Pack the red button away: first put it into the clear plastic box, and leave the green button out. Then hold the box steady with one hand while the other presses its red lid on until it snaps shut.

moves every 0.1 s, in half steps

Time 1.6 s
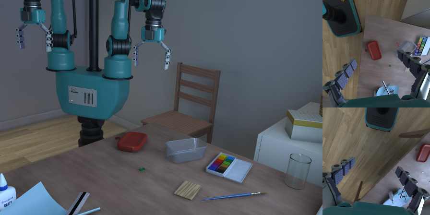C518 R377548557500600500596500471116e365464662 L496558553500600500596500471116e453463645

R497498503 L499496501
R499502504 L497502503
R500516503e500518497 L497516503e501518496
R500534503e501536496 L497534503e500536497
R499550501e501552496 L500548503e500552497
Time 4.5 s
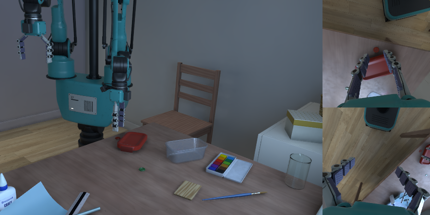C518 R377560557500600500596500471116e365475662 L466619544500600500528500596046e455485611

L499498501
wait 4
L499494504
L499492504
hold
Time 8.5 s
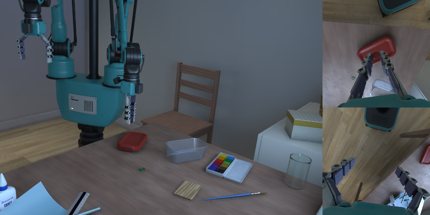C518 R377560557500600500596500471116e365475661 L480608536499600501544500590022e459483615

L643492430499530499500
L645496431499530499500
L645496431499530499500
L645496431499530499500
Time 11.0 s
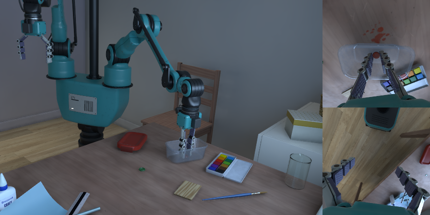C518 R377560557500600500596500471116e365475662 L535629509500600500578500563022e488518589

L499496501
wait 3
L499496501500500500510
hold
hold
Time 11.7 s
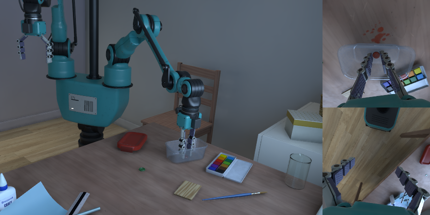C518 R377560557500600500596500471116e365475662 L535629509500600500578500563032e488518589

hold
L500492503
L500472503
L500446503
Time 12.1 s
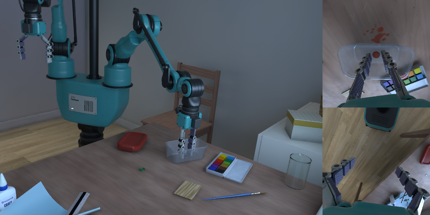C518 R377560557500600500596500471116e365475662 L535628509500600501578500563032e488518589

L499420501
L499408501
L499416501
L500434500
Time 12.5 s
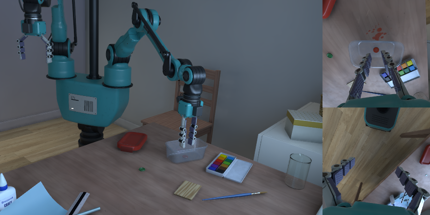C518 R376560557500600500596500471116e365475662 L535616509500600501578500563032e486511592

L499460501
hold
L500490503
hold
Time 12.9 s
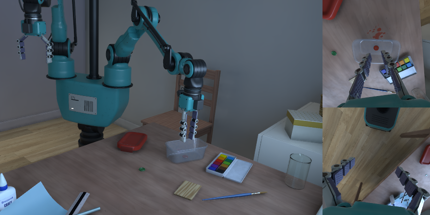C518 R377560557500600500596500471116e365475662 L535611509500600501578500563032e485510593

hold
hold
R524510497 L510496507492516500540
R551524492 L522498512483534504540
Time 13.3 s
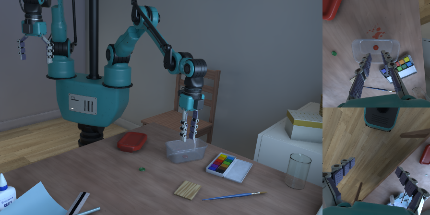C518 R378561557500600500596500471116e366475661 L536611509500600499580501560034e485509594

R587542484497498500500 L535500518472556507540
R611554478497496500500 L547502523465574509540
R628564475 L550502526459586509540
R634568473497496500500 L551500527457590509534
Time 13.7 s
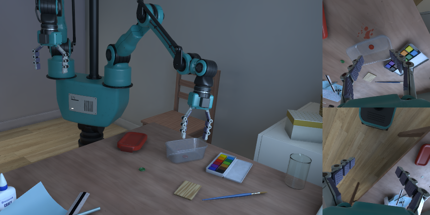C518 R396570553499600499596501473116e370477654 L543612512490598482597514522090e490507599

R637570473 L551500524455592508500
R639570471499496499500 L550500526455592508500
R639568471499496499500 L548500524455594508500
R639568471 L550500526457594509500
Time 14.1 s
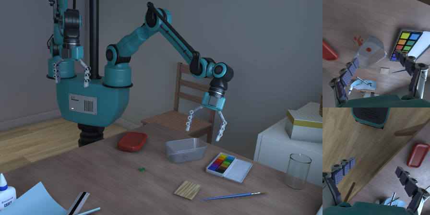C518 R418582548499600499597501475116e379483643 L551613516472591468593517467106e500511603

R637570473496496499500 L548500527457594509500
R637570473 L550500528455592511500
R637570473 L547500529458584511500
R639570471497496497500 L543500527462576509500
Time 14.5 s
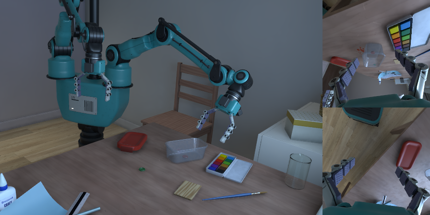C518 R441593543498600497597501476116e390492632 L560613520450581468564509424106e511526604

R639570471 L534498522471560506500
R639568471499496499500 L524498519478544504500
R637568473497496500500 L512496511487526502500
R634568473
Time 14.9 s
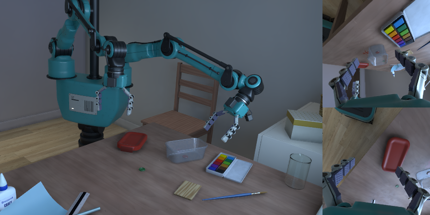C518 R464605538498600496598501478116e404507623 L564614522441576472544500410106e518541603

R626566476496498499500 L502496504
R609560480497498497500 L499496504
R577552486497498497500
R543544491497496497500
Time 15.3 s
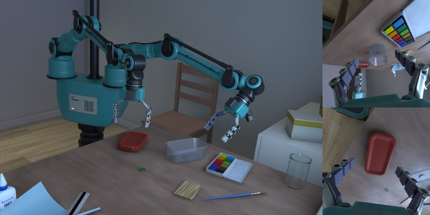C518 R481616535498600495598501479116e415525618 L564614522441576472543500410106e518542603

R517528496
hold
hold
R499498501
hold
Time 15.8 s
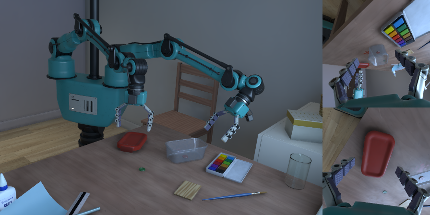C518 R482619534499600495598500480116e416529617 L564614522441576472543500410106e518542603

hold
R497516503 L483518492
R497536503500502500500 L465540485
R497556503 L446564473
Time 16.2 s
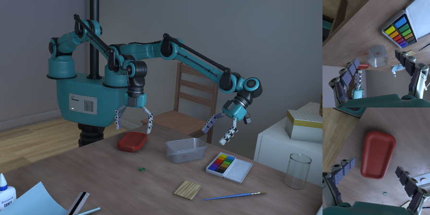C518 R482622534499600495598500480116e416530617 L561618521441576472543500410106e517542602

R499562501 L438572471
R499556501 L442566475
R499542501 L455550484
R497524503 L473528492
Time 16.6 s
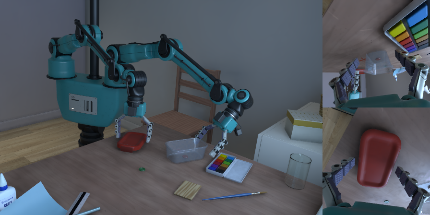C518 R482632534499600495598500479116e418535616 L552629517441576472543500410106e515543599

hold
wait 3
L499496501
hold
R499494504
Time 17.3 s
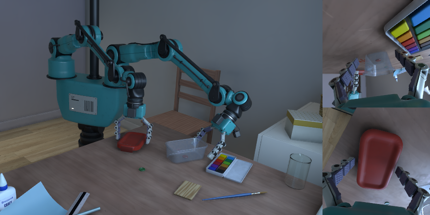C518 R482632534499600495598500479116e418536615 L552630516441576472543500410106e514543598

R499492504
hold
hold
hold
R499496501500500500474 L499496501499500501467
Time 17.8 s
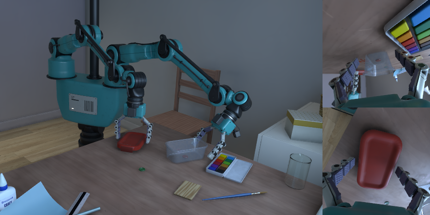C518 R482632534499600495598500479116e418535616 L552630516441576472543500410106e514543598

hold
hold
hold
hold
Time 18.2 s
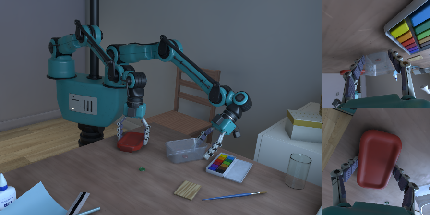C518 R482632534499600495598500479096e418535616 L552630516440575472543500410073e515544598

hold
hold
R499498501499500501490
hold
hold
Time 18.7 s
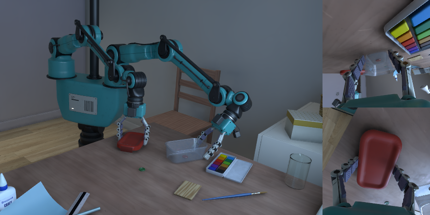C518 R482632534499600495598500479096e418536615 L552630516440575472543500410073e515544599

hold
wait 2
L497496503500500500497
hold
R497498503500500500500
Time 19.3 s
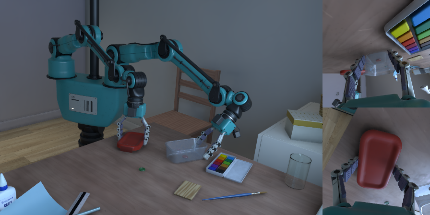C518 R482632534499600495598500479095e418536615 L551630516440575472543500410070e515544598

hold
hold
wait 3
L499494501497500503514
L497494500495500509500
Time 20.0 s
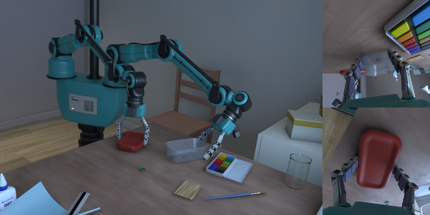C518 R482632534499600495598500479095e418535616 L551630516440575472543500410070e515544599

L494494500492500515500
L490496499491500519500
L492496500492500515500
L494496500
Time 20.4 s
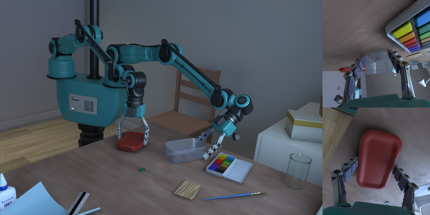C518 R482632534499600495598500479095e418535616 L550630516434568469543500410071e516548599

hold
hold
hold
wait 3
L499496501500500500489
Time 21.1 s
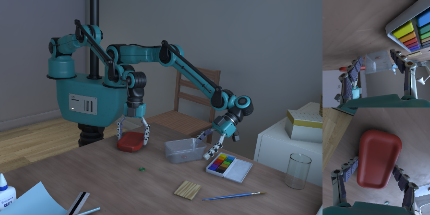C518 R482632534499600495598500479095e418535616 L550630516433567468543500410084e516549599

hold
hold
hold
hold
hold
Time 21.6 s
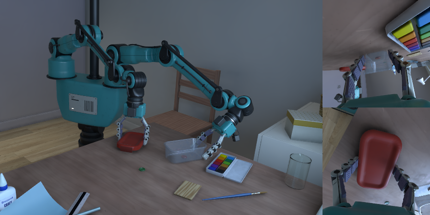C518 R482632534499600495598500479095e418535616 L550630516433567468543500410073e516549599

L499496501500500500496
hold
hold
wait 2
R500472503500508500500 L483496519
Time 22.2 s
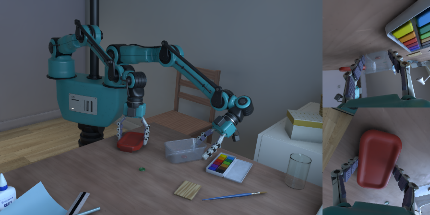C518 R482632534499600495598500479095e418535616 L550630516433567468543500410071e516550599

R496448510500518500500 L465496539500502500500
R488424537501536499500 L447496560
R476414572503552497500 L436496571
R466420604503566497500 L429496576
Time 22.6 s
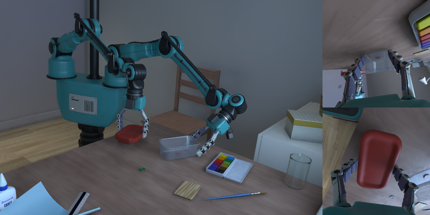C518 R480623539499600495593500464095e416525619 L544630523433567468542499409071e515538601

R461430624504574496500 L428496578
R458440634504576496500 L428496578
R456444635505576497500 L429494579
R459450624505570497500 L431494577
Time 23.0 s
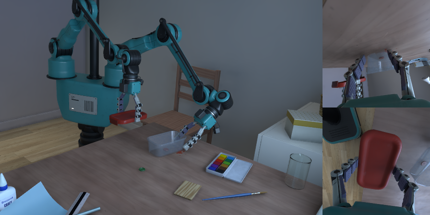C518 R474613559500600497570498429095e409505631 L532630535433567468543499410069e512525605

R471464587504548498500 L449494557
R486480546503526500500
L489498512
hold
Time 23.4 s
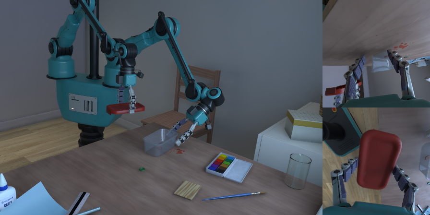C518 R470608569500600499554499416095e406497637 L526629542433567468542500409069e510520607

hold
hold
L499496501500500500537
L499496501
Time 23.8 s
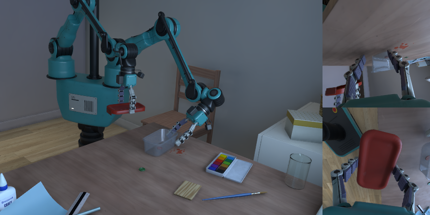C518 R471608569500600499554499416095e406497637 L526630542433567469542500409069e510520607

hold
hold
hold
hold
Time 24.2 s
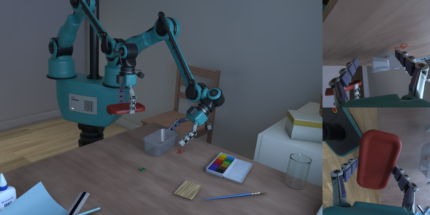C518 R471608569500600499554499416095e406497637 L526630542433567469542500409106e510520607

L499494501499494501500
L493490502496476504500
L489486501493456507500
L485480502491434510500
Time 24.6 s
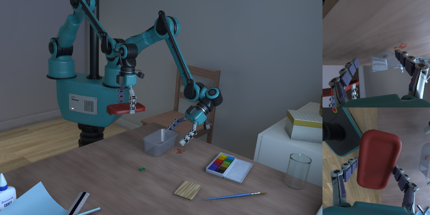C518 R471609569500600499554499416095e406497637 L525629542435565461551500414106e510518609

L482480500489426512500
L477488490489430512500
L474498482491444510500
L476510476495466506500
